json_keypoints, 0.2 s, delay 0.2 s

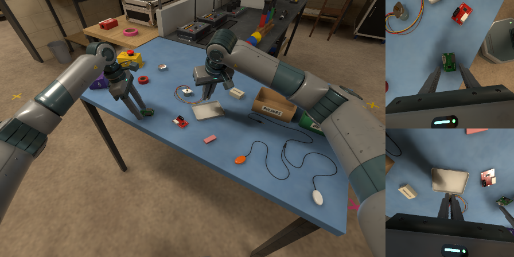R 723 -124 76, 37 6 -93, -16 99 0, 6. L 727 152 17, -2 -29 -96, -100 6 0, 60. Camera 136 -8 531, 67 -7 -74, -10 -99 0
{"right": {"points": [679.0, -130.6, 187.5, 725.5, -136.7, 76.3, 721.2, -110.7, 76.2]}, "left": {"points": [728.8, 186.2, 131.7, 686.5, 154.4, 16.8, 766.6, 149.3, 16.8]}}

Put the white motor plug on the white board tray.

{"right": {"points": [675.8, -133.0, 179.2, 721.9, -135.9, 68.0, 718.6, -116.2, 67.9]}, "left": {"points": [729.1, 192.1, 164.3, 681.4, 160.6, 49.4, 772.5, 154.8, 49.4]}}
